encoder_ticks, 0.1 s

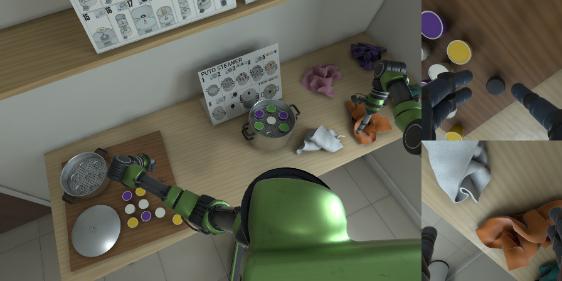R joints -4 58 21 3 -115 4, 695 -172 181, 7 0 -100, 100 0 7, 126, tips 0 -75 146, 12 74 147, -12 74 147. L joints 75 19 80 35 -99 93, 258 690 117, -9 2 -100, 95 -31 -9, 45, tips 0 32 145, 12 -30 147, -12 -31 147. Torso joints 733. Base. Camera 13 306 1131, 41 13 -90, 21 -98 -5
2003,2712,2286,2081,739,2096,126,0,-75,146,12,74,147,-12,74,147,2905,2264,2956,2452,919,3102,45,0,32,145,12,-30,147,-12,-31,147,733,0,0,2048

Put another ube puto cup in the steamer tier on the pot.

2003,2713,2285,2081,739,2096,126,0,-75,146,12,74,147,-12,74,147,2979,2344,2808,2445,941,3010,45,0,31,145,12,-30,147,-12,-30,147,733,0,0,2048
